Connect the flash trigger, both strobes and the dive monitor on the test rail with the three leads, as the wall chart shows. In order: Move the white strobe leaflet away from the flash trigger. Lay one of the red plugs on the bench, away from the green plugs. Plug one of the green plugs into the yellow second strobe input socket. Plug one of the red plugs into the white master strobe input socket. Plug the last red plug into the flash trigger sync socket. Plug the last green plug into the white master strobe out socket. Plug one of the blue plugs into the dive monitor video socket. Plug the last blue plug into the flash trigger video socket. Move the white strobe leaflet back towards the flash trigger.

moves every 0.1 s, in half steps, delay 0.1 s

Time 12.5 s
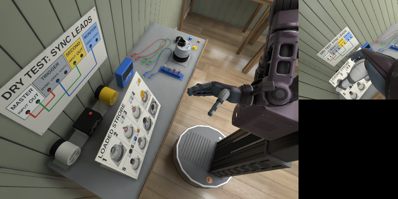C560 R542602314415524453456518588080t513490603i518589604m503590605r489590602l476588586e605565372

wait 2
Ri501500500r500491501l500498501
Rm501500500r500464495l502480506
Ri502500500m502500500r502446473l505455497
Rr502457456l506448473
Rr502480463l504467460
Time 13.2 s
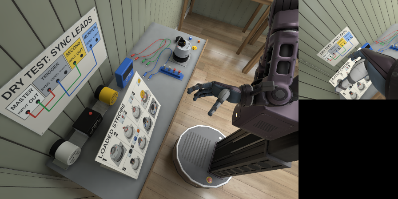C560 R542602314415524453456518588080t513490603i519589604m504590605r489553596l478566591e605565372

hold
Rl500500488
Rt500501500i500499500m500499500r500500495l500500496
R498510512502498496500t500512501i500485501m500488500l500500498e508498511
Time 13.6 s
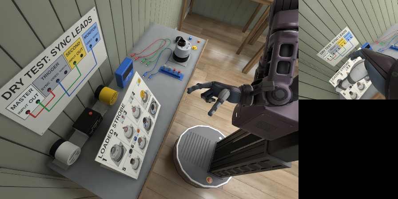C560 R542602314415524453456518588080t513489603i520589604m505590605r491533559l482532552e605565372

R494524531506492489500e506500535
R488540555508486482500t500514501i500487500m500488500e496512566
R484554575511482476500t500512500i500491500m500488500
R480562585513482473500t500506500i500495500m500490500
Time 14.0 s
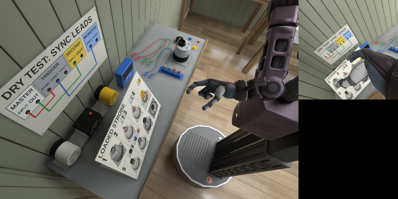C560 R541607320420532449453519586062t513502604i520574605m505578605r491533555l482532550e606566380

R481564588515480472500t500506500i500496500m500495500
R482564586515480472500t500506500i500497500m500498500
R482564586514480471500t501521497i499490499m500492498r500501498l501501498
R481564583514480471500t500507499i500496500m500495499r500501500l500500499e513548580
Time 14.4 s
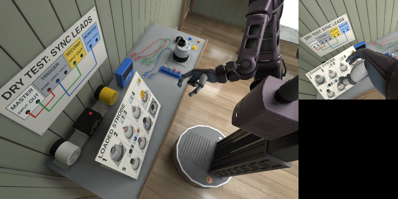C560 R538621339436552443444520581045t513510605i520568605m505569605r491533555l482532550e604575402

R480564582514480474500t500495500i500502500m500501500r500500501e515546568
R481564581514480474500m500504501l500500501
R481564583515480472500
R481564583515480472500t500497500
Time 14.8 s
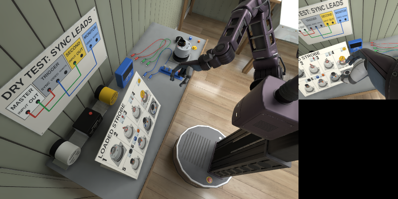C560 R534637360461570441437526573042t513512604i520567605m505567605r492534556l482533550e607588421

R481564581515480472500
R481564581515480472500
R481564581514480474500
R481564581514480474500
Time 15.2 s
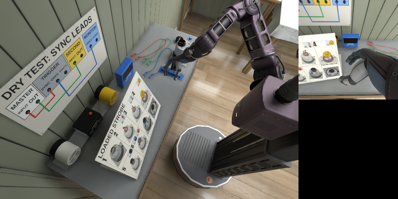C560 R531650376482581444433531567044t513511604i520567605m505567605r492534556l482533550e606596426

R480566582515480472500
R481566581515480472500e470536501
R481566581516478475500e465536497
R481566581516478475500
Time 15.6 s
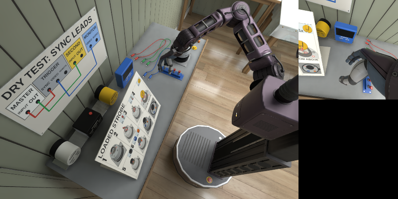C560 R527665394507587452431539560044t513511604i520567605m505567605r492534556l482533550e601605429

R482566582515480472500
R484558571514482475500
R486548559512484482500
R491534541509488487500
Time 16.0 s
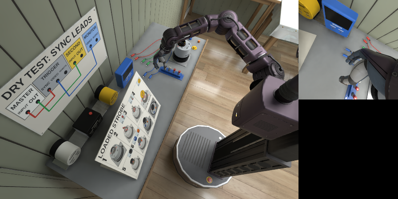C560 R524679412531588463431547554044t513511604i520567605m505567605r492534556l482533550e592615426

R494520524507494492500e479510484
R497510510505498496500
R499502502
hold
